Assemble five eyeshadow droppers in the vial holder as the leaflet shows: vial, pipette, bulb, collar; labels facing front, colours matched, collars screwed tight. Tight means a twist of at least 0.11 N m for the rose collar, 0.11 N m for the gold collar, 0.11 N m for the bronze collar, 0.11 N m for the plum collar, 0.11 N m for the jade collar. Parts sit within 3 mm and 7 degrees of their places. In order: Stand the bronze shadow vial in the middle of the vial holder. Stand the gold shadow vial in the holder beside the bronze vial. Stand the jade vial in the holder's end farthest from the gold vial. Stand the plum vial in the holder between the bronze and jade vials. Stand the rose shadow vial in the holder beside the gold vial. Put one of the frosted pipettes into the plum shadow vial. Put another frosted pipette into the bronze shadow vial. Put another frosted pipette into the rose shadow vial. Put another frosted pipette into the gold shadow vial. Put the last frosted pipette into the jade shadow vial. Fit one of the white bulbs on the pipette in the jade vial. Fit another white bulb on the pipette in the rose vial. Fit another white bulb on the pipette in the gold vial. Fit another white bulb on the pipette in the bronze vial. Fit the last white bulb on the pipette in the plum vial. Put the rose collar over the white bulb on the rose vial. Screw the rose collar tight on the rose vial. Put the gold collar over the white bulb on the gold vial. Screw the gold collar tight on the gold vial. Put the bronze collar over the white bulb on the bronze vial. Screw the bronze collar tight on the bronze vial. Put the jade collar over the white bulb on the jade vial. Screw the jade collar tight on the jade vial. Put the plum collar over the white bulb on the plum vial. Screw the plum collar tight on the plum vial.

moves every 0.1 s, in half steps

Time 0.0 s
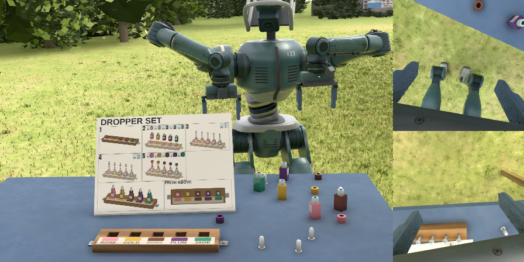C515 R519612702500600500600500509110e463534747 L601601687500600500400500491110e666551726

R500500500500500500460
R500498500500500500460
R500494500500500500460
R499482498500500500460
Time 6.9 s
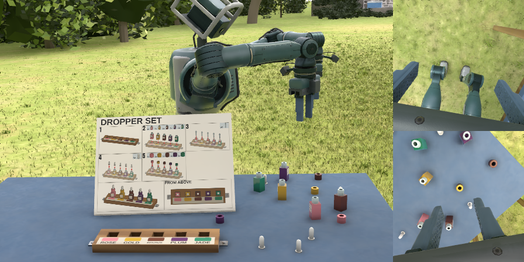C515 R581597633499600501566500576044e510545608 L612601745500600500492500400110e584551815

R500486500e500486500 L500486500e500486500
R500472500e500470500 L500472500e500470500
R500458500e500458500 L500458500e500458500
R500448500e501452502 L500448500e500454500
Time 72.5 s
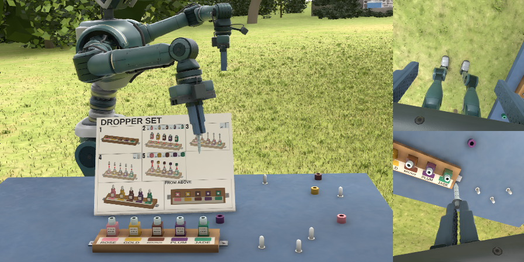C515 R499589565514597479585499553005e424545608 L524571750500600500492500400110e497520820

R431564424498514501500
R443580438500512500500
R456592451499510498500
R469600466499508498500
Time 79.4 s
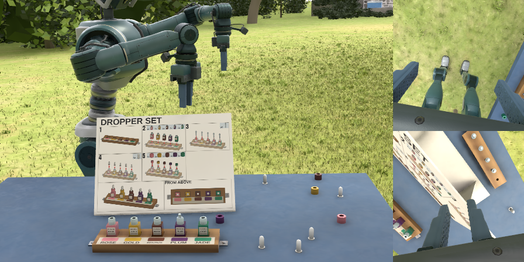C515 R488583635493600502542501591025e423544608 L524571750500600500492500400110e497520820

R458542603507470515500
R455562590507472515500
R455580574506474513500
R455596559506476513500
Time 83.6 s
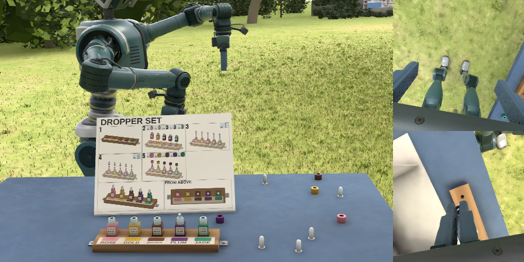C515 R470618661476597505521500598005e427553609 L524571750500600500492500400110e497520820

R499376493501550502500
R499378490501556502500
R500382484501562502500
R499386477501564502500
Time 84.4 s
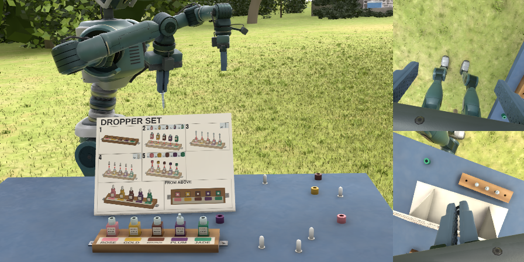C515 R470573649489597523590500544005e410539608 L524571750500600500492500400110e497520820

R505474428500556500500
R505492412500562500500
R504504402500570500500
R503512398500574500500
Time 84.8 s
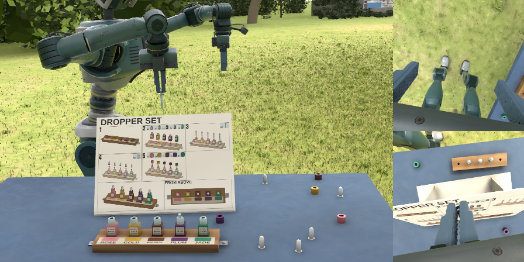C515 R471571631500596526600500499005e399535610 L524571750500600500492500400110e497521820

R504516400500574500500
R503520401500574500500e468490511
R503526401497574500500
R503528401497574500500
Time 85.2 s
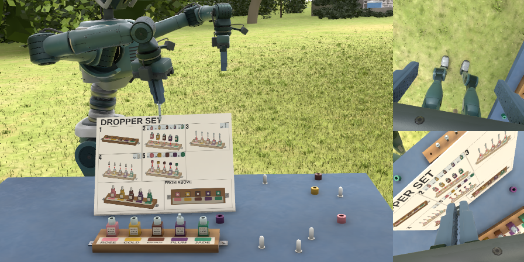C515 R472576610514597522585500447005e392532613 L524571750500600500492500400110e497521820

R503532401498574501500
R503534401500574500500
R502540399499572498500
R502544399499572498500
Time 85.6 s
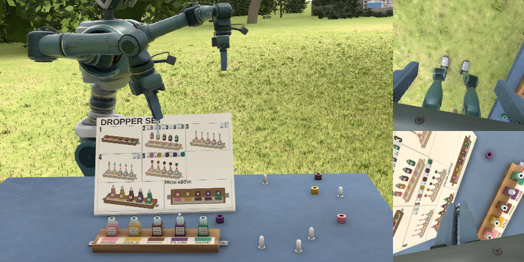C515 R472583589523596513547500412005e391531614 L524571750500600500492500400110e497521820

R503548401500570500500e519508492
R503554404500568500500e525514489
R502564407498564501500
R501572408498560501500
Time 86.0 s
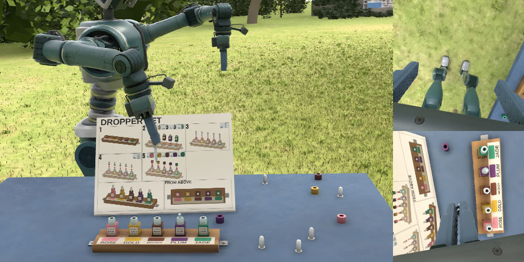C515 R472596569525597501500501400005e396533612 L524571750500600500492500400110e497521820

R500580413497556500500
R501588423499550498500
R501590442499542498500
R502588459500532500500
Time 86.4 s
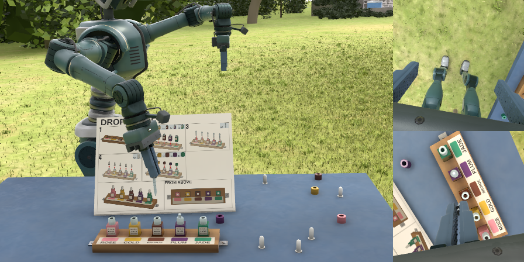C515 R471613554525597492466501406005e405538609 L524571750500600500492500400110e497521820

R503572479498520501500
R504552492498512501500
R502528499
hold
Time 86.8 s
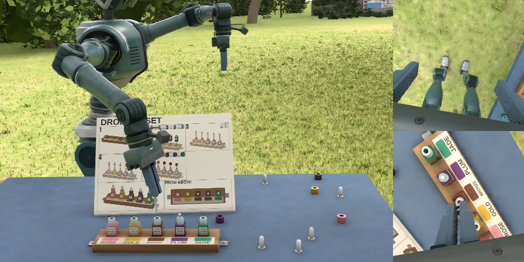C515 R471623552523597489459500409005e410541608 L524571750500600500492500400110e497521820

hold
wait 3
R501502502
R501504502
R501508502
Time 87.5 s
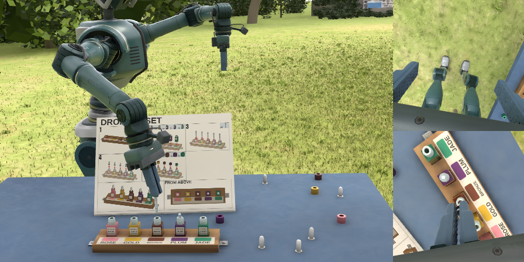C515 R472623552523597489459500409005e411541608 L524571750500600500492500400110e497521820

R501510502
R501512502
R500512500
R500512500
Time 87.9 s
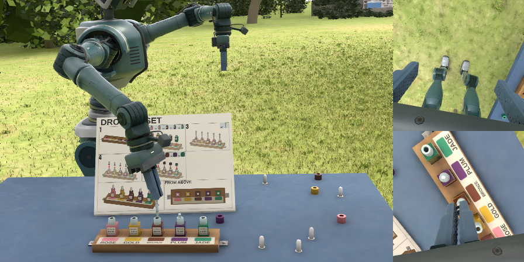C515 R472625552523597489459500409005e411542608 L524571750500600500492500400110e497521820

R500510500
R500510500
R500512500
R500512500
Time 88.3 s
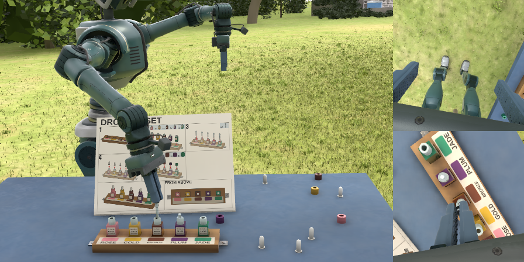C515 R472627552523597489459500409005e412543608 L524571750500600500492500400110e497521820

R500512500
R500512500
R500512500
R500512500
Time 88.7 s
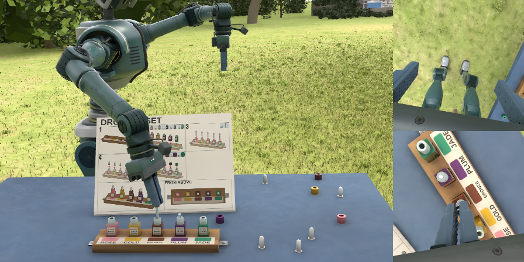C515 R472630552523597489459500409005e413544608 L524571750500600500492500400110e497521820

R500512500
R500512500
R500512500
R500512500
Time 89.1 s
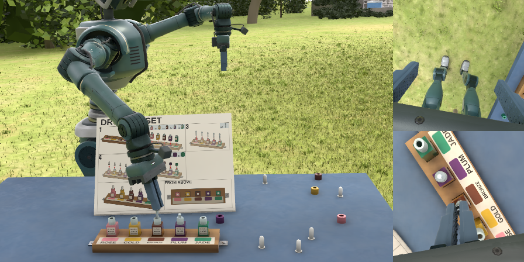C515 R472632552523597489459500409005e414545608 L524571750500600500492500400110e497521820

R500512500
R500512500
R500512500
R500510500
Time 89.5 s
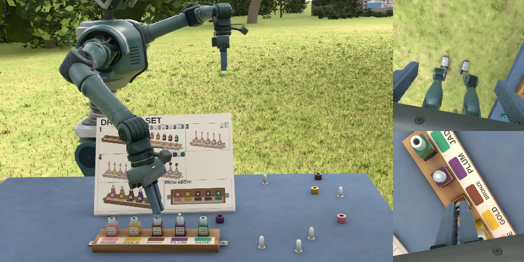C515 R472635552523597489459500409005e416546608 L524571750500600500492500400110e497521820

R500510500
R500512500
R500512500
R500508500
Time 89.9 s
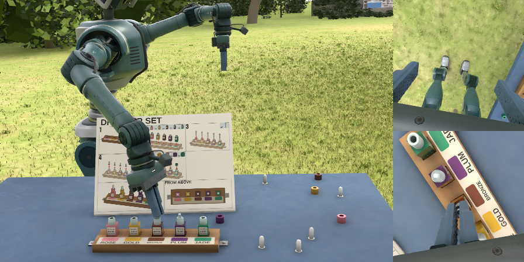C515 R472637552523597489459500409005e417547608 L524571750500600500492500400110e497521820

hold
hold
hold
R500500500501500502515
hold
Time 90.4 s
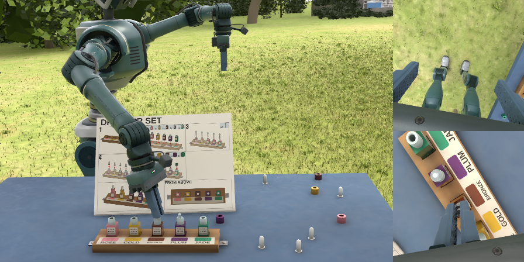C515 R472638552523597490459500409007e417547608 L524571750500600500492500400110e497521820

hold
hold
R500496500499500498506
R500478500
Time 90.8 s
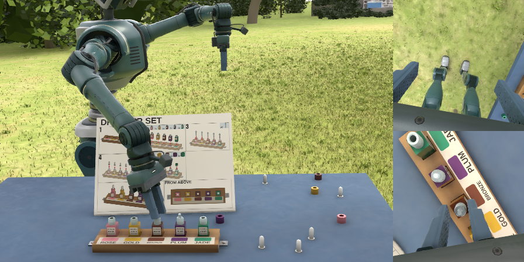C515 R472638552523597490459500409026e417547608 L524571750500600500492500400110e497521820

R500454503500500500500
R503432516501500502500
R504418530503498503500
R510410552503496503500
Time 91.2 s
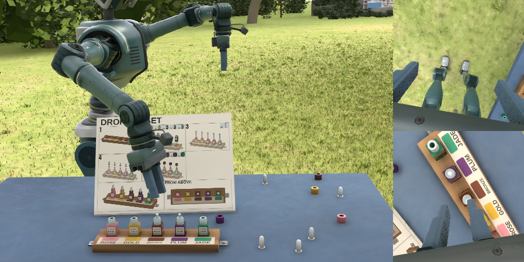C515 R472622557522597490460500408026e410541608 L524571750500600500492500400110e497521820

R514410569501494504500e447468508
R518412587502492506500
R519418597504492507500
R515426602505492509500
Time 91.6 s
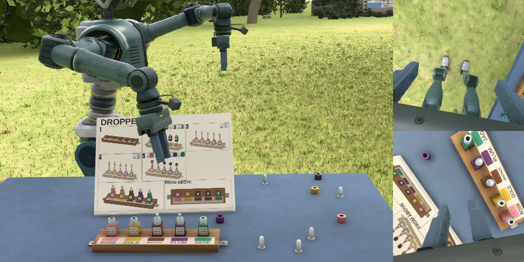C515 R476604575519598492465499406026e400535610 L524571750500600500492500400110e497520820

R515430608505490509500
R513434612505490509500
R510440614505490509500
R507446617505490509500
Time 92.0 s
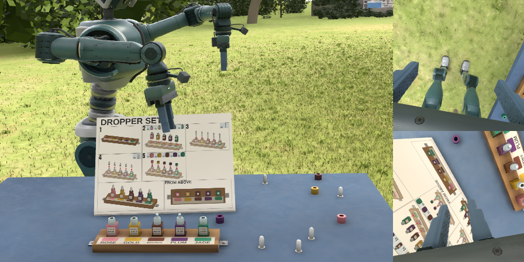C515 R478591598513599495471499404026e397532611 L524571750500600500492500400110e497520820

R505452621505488509500e507510496
R506460625505488509500
R506470628505488509500
R507484630504488507500
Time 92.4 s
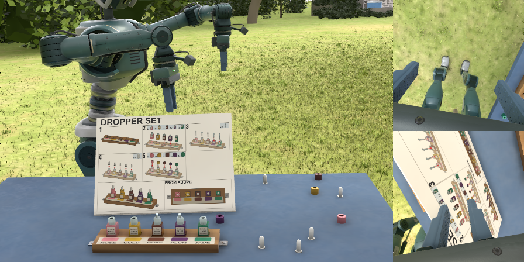C515 R479583623508600497479499402026e401534610 L524571750500600500492500400110e497520820

R507494630504490507500
R507508620504490507500
R506524607504492507500
R505550587502492506500
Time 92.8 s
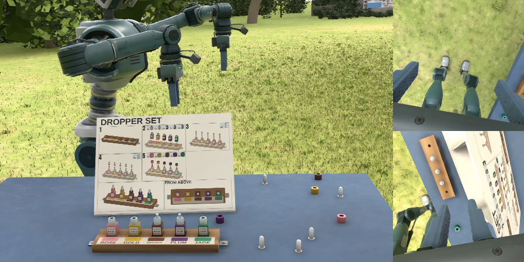C515 R481585647504600499485499401026e414540608 L524571750500600500492500400110e497520820

R505570569503492503500
R504594554503492503500
R505610543501494504500
R503622531501494504500
